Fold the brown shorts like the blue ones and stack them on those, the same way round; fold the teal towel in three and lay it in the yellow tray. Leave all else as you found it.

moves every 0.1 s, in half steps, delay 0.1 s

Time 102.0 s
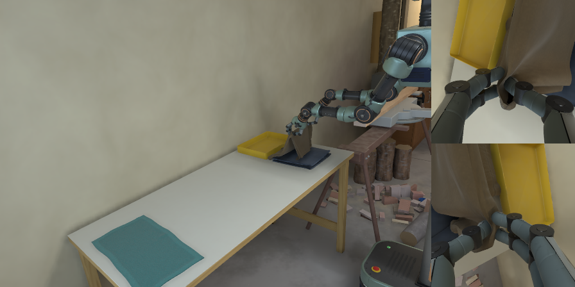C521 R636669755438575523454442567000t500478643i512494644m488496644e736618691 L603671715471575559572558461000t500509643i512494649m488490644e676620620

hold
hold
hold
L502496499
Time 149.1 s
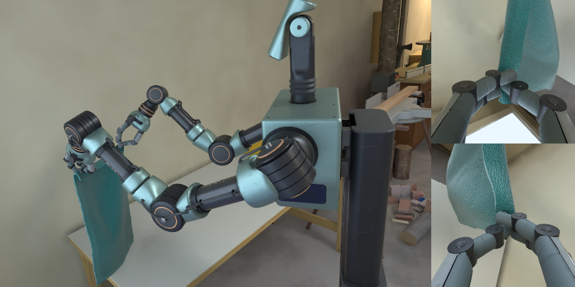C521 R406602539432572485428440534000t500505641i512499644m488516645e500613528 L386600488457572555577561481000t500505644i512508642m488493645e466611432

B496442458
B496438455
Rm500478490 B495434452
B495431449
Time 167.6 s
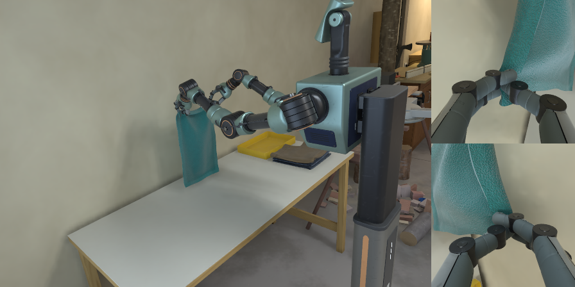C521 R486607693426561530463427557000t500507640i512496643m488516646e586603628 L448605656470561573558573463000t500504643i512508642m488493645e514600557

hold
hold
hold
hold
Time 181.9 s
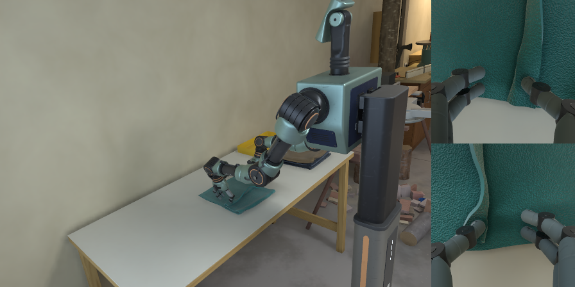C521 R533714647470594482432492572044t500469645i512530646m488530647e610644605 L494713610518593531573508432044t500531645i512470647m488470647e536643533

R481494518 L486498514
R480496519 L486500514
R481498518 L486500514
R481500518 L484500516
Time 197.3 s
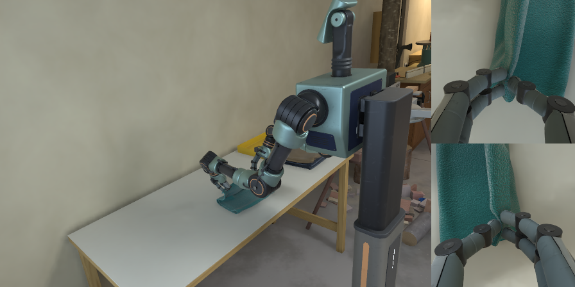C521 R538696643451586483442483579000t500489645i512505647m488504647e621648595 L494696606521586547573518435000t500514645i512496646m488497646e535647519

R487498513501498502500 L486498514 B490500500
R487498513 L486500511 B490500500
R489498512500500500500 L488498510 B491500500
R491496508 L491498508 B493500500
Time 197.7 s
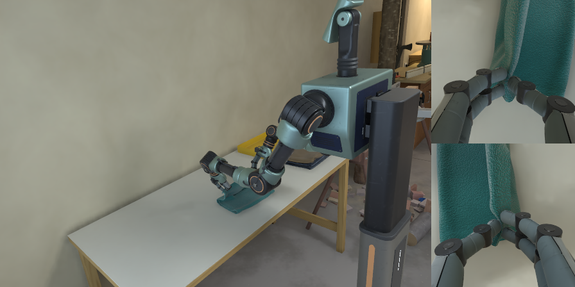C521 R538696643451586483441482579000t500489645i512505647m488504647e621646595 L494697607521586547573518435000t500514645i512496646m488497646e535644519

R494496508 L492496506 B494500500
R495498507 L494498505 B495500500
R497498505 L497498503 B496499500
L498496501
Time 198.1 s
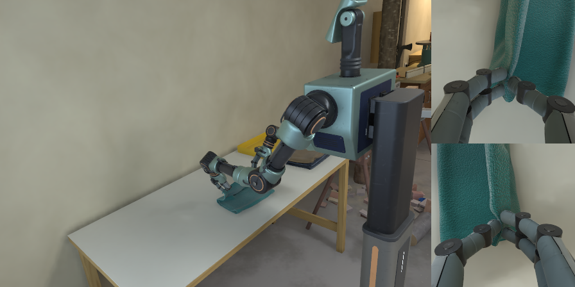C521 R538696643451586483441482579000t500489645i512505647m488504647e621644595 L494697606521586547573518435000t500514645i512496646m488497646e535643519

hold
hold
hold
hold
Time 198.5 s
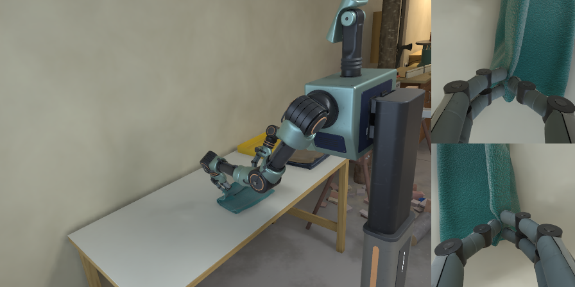C521 R538696644451586483441482579000t500489645i512505647m488504647e621644595 L494696607521586547573518435000t500514645i512496646m488497646e535642519

hold
R503500495502500499500 L505500496498500501500
R506502492 L506502492
R511508485501498494500 L511508485494502502500
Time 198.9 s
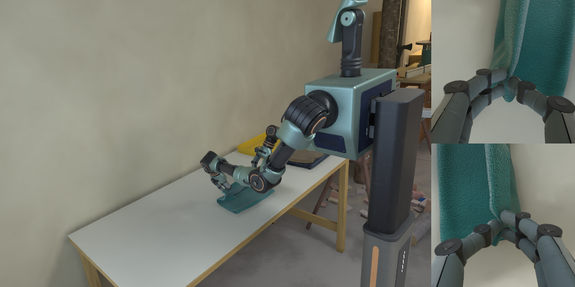C521 R538697643452586483441482579000t500489645i512505647m488504647e621644595 L494697606521586547573518434000t500514645i512496646m488497646e535643519

R515512480502498490500 L515512480493502504500
R516516476504498489500 L518516478491502505500
R518518475505498491500 L519518476490502503500
R518520475505498491500 L519518479488502505500
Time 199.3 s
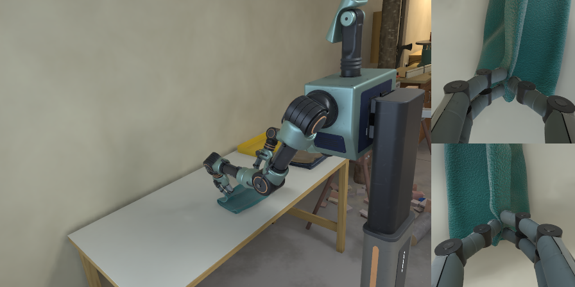C521 R541700639458589484439485578000t500489645i512505647m488504647e622645591 L497700602519589541572516433000t500514645i512496646m488497646e538644518

R518520478504498489500 L519520479488502505500
R516520482501496489500 L519520482490502503500
R515522480500496487500 L517522483488504502500
R515524480497496487500 L516522484487504497500
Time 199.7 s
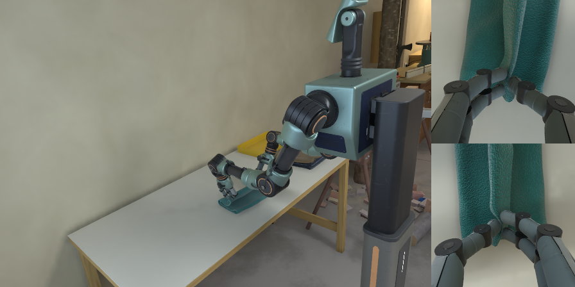C521 R545705635465593485436488576000t500489645i512505647m488504647e622647587 L501705598517593534571512430000t500514645i512496646m488497646e542646518

R516524482497496487500 L514522483486504496500
R514524486497496487500 L514524483486504496500
R511522485495496488500 L513522487487504497500
R510516490495496491500 L509514492492502499500
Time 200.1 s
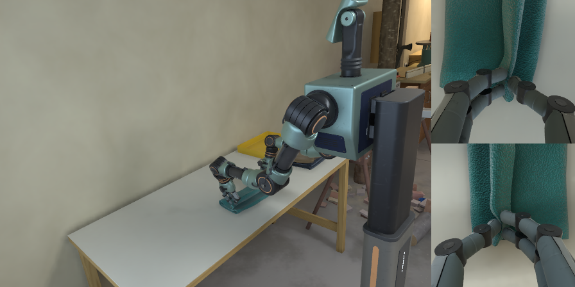C521 R548711631475595482433496574000t500489645i512505647m488504647e620646586 L504711595521595524569503427000t500514645i512497646m488497646e542645520

R508508494498498494500 L508508494494502499500
R505502496 L505504496
L503500497
hold
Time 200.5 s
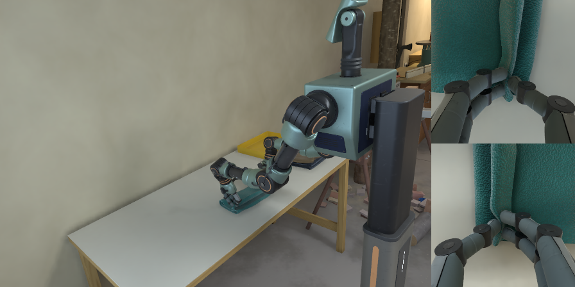C521 R549713630478596480432500574000t500489645i512505647m488504647e619646587 L505713594521596520568500426000t500514645i512497646m488497646e542645521

hold
R501494502 L500494500
R498490504 L498490504
R495488507502500499500 L495488507498500501500
R495490507 L494488508
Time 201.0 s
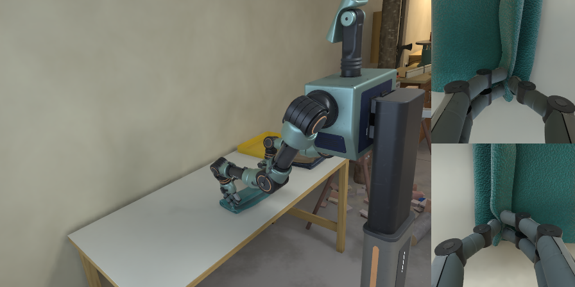C521 R548712630478596481432500574000t500489645i512505647m488504647e618645587 L504712594521596520568500426000t500514645i512497646m488497646e542644521

R495492507500500497500 L494490508498500501500
R495494509 L494494508
R494500508499498498500 L494502508497502500500
R495504507497498497500 L492506506496502498500
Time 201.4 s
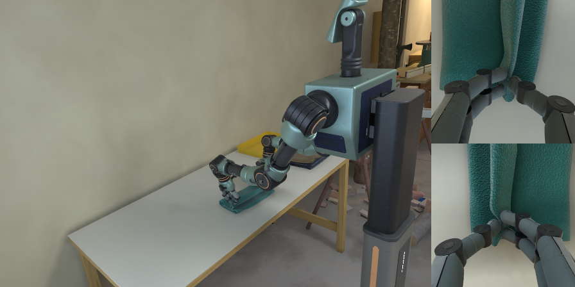C521 R547711632480596481432500574000t500489645i512505647m488504647e616644589 L503710596521596519568500426000t500514645i512497646m488497646e541642524

R497506505497498497500 L495506504497500497500
R497506503 L497504503497500497500
R500502500 L500502500
R502498499500500500500
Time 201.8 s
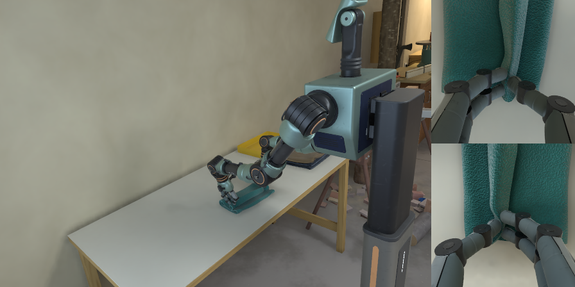C521 R546712634482596479431503573000t500489645i512505647m488504647e614641592 L502712598523596516567497426000t500514645i512497646m488497646e537639527

hold
hold
R505498496 L503498495
R505498493499500498500 L505498493
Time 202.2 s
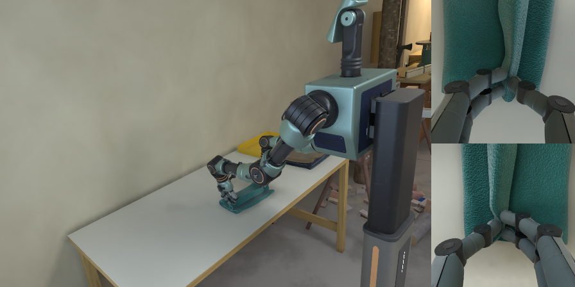C521 R546712634482596479431503573000t500489645i512505647m488504647e614641592 L502712598523596516567496426000t500514645i512497646m488497646e537639527

R508500491 L508498491
R510498490 L510498490
R511498488 L510498487499502498500
R510498490499498498500 L508498488
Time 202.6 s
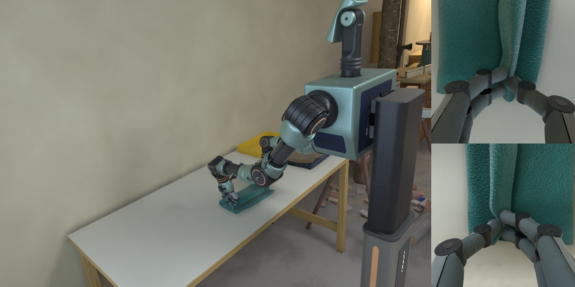C521 R547712632483596478432504573000t500489645i512505647m488504647e615642591 L503712596523596516567497426000t500514645i512497646m488497646e538641526

R506498492 L508498491
R505498493 L506498492
hold
R505498496
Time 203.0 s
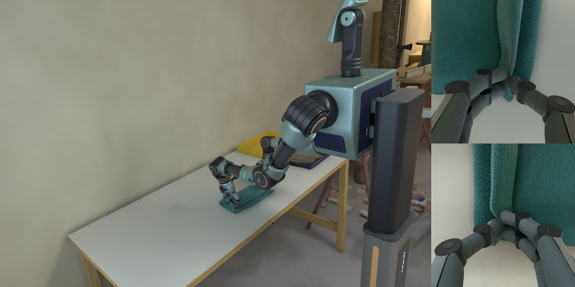C521 R548712631483596478431505572000t500489645i512505647m488504647e615643590 L504712595523596515566496425000t500514645i512497646m488497646e540642524

hold
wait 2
Rt500532480i500475485 Lt500469481i500524486
Rt500522487i500485490m500486491 Lt500478488i500513492m500514491
Rt500501497i500505498m500506498 Lt500497497i500493498m500494498
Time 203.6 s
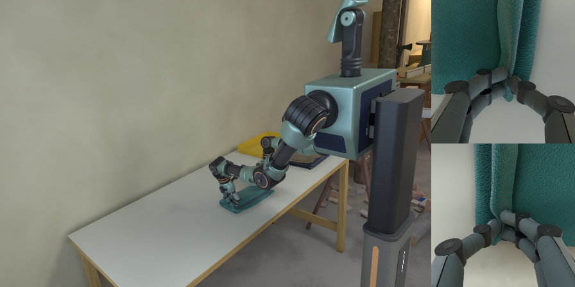C521 R548712630483596478431505572000t500489645i512505647m488504647e616643590 L504713594523596515566496425000t500514645i512497646m488497646e540642524

Rt500486500i500519500m500520500 Lt500512500i500479500m500479500
Rt500482501i500521500m500521500 Lt500515501i500478501m500478501
Rt500483502i500518501m500518501 Lt500515502i500482501m500481501
Rt500493501i500508500m500508501 Lt500506501i500492501m500492501
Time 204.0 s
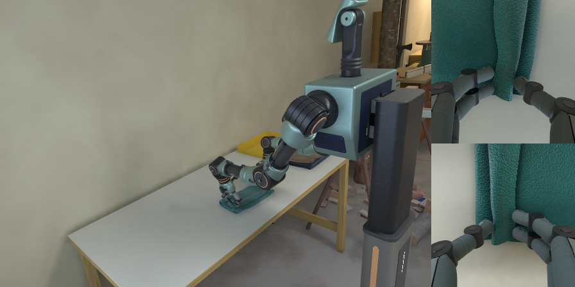C521 R548712630484596478431505572029t500476645i512522646m488522646e616643590 L504712594523596515566496425029t500524645i512478646m488478646e540642524

Ri500502500m500502500 Li500498500m500498500
Ri500499500
Rt500501500m500499500 Lt500499500i500501500
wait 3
R502498496 L505498496
R502500493 L506500495
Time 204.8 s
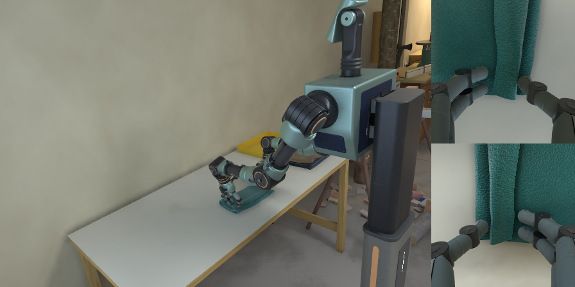C521 R548712630483596478431505572036t500473646i512526647m488526647e616643590 L504712594523596515566496425036t500527646i512474646m488473646e540642524

R507504489498500501500 L511502491
R510504487497500503500 L514504489
R513500484498500504500 L518502485
R516496482498500504500 L520498483500500497500
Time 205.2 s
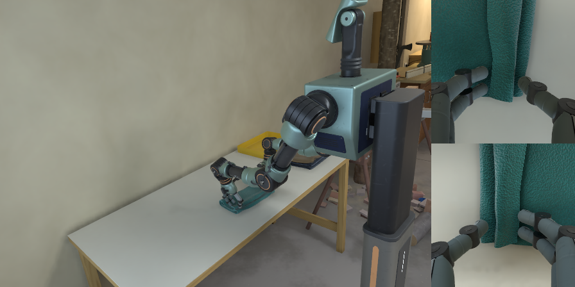C521 R549713628482596476431505572036t500473646i512526647m488526647e617644588 L506713593523596515566496425036t500527646i512474646m488473646e542643523

R519492479497500503500 L519492482502500496500
R520490481497500503500 L517492480503500497500
R519492482497500503500 L516492479503500497500
R519496482497500503500 L518494478503500497500
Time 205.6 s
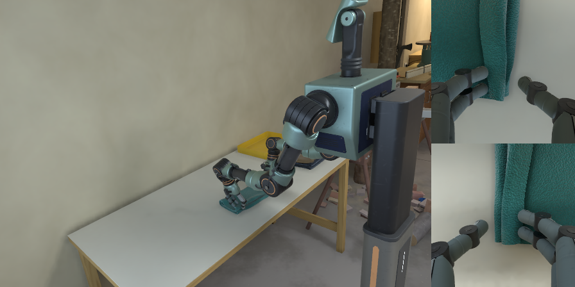C521 R553712624480595475431505572036t500473646i512526647m488526647e621647584 L510712589525595517566495425036t500527646i512474646m488473646e545647519

R519496479497500503500 L518494478503500497500
R519496479 L519496479503500497500
R519498479497500503500 L519496479502500496500
R519498479 L521498478
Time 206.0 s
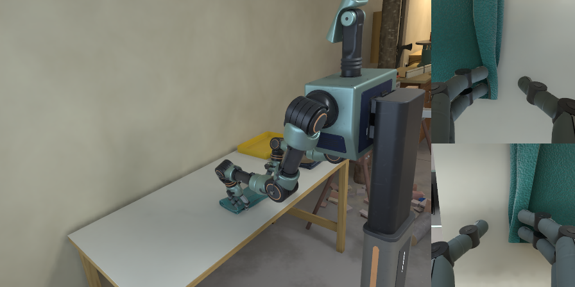C521 R557712620479594473431505572036t500473646i512526647m488526647e625650580 L514712585527594519566496425036t500527646i512474646m488473646e549650514

R519498482498500504500 L519500479503500497500
R519500482 L519500482503500497500
R519502482497500503500 L517502480503500497500
R517504480 L517504480
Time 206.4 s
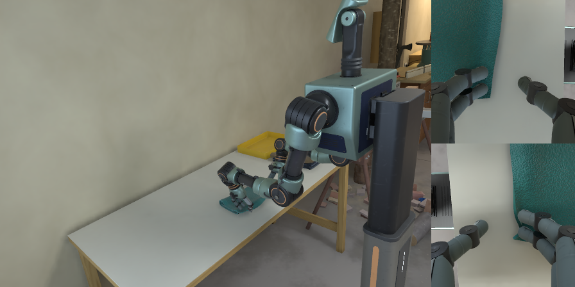C521 R561712616476593472431504572036t500473646i512526647m488526647e629652576 L518712581529593520566495425036t500527646i512474646m488473646e552652509

R516506484498500501500 L516506482502500499500
R513506487498500501500 L513506484500500497500
R510504490498500501500 L508504491
R506502492 L505502493502500499500
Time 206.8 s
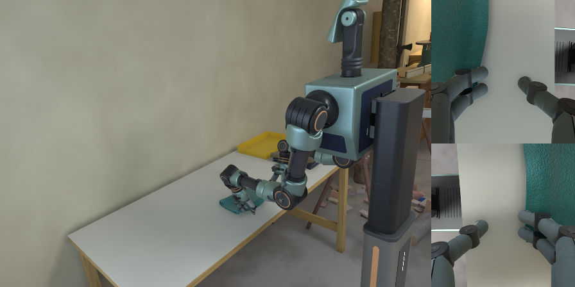C521 R563713613475592470431505572036t500473646i512526647m488526647e632653574 L521713577531593521566495425036t500527646i512474646m488473646e555653505

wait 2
L502498499
hold
Rt500496500i500504500m500504500 Lt500504500i500496500m500496500
R500496503t500492500i500508500m500508500 L500496500t500508500i500492500m500493500
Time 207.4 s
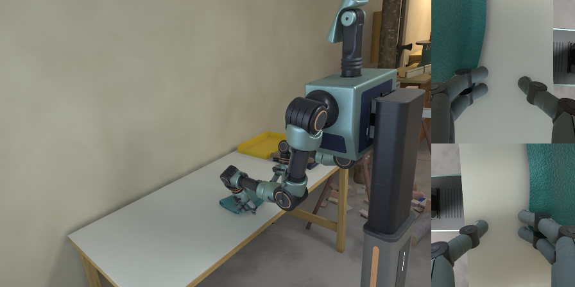C521 R564714613475592470431505572036t500473646i512526647m488526647e633654573 L521714577531593522566495425036t500527646i512474646m488473646e555654504

R498494504501502502500 L498494504500500503500m500493500
R494490508503502503500 L492490509
R490486513504502502500 L489486515499498506500
R484484518504502502500 L486484517501498507500
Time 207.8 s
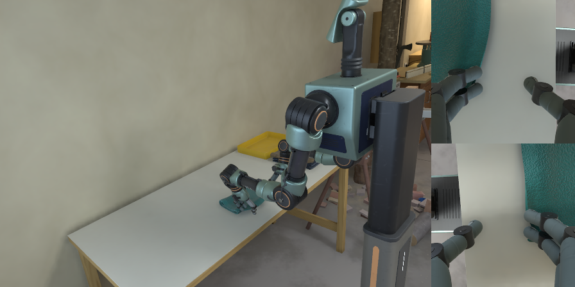C521 R563712614474592471431503573051t500465646i512533647m488533647e633654573 L520712578530593521566496425050t500535646i512467646m488467646e555653505

R483486520504502502500 L484484521501498507500
R483492520506502501500 L481490521499498508500
R481496521507502499500 L481496521499498508500
R479498522507500499500 L479498525499498508500
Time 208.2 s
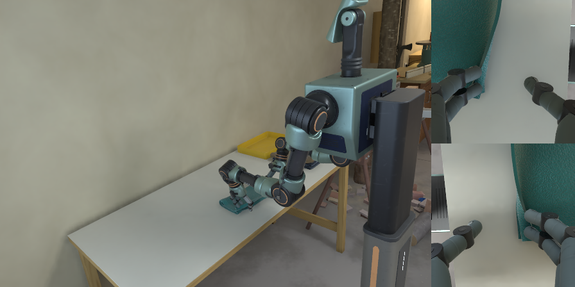C521 R559710619473593475432500574052t500465646i512534647m488534647e630652576 L516710583524595522568500426051t500535646i512466646m488466646e554652509

R476498525507500499500 L478498526498500507500
R478500523507502499500 L478498526498500507500
R478500523507502499500 L479500525501498507500
R483500520506502498500 L482502522501498507500
